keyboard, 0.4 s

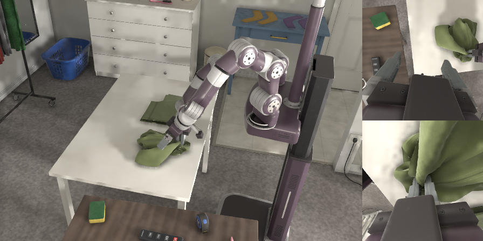R 39 1237 1502, -2 100 0, -95 -2 32, 14. L -25 966 1188, -45 86 24, 47 0 88, 94. Base. Camera 1264, 2 59 81, 100 -3 0

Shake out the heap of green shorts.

R> w1 x9
